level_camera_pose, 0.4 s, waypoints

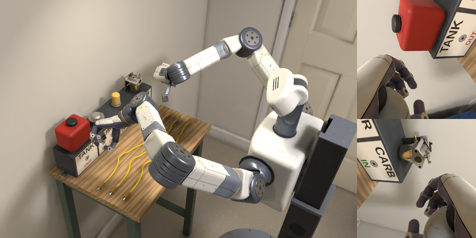R 7 977 1358, 32 75 58, -87 0 49, 11, tips 18 29 107, 18 65 108, 7 43 75, -10 40 66, -21 39 60. L -218 977 956, -32 76 -57, 87 0 -49, 10, tips 18 -29 106, 18 -65 108, 6 -43 74, -10 -40 66, -22 -40 60. Camera 1173, 3 65 76, 100 -5 0
R502744589532575558413500549011t500500500i500500500m500500500r500500500l500500500 L446744489468576443587500451010t500500500i500500500m500500500r500500500l500500500

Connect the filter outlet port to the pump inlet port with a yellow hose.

R502769589532575558413500549010i499500499r500500499 L446769489r500500501
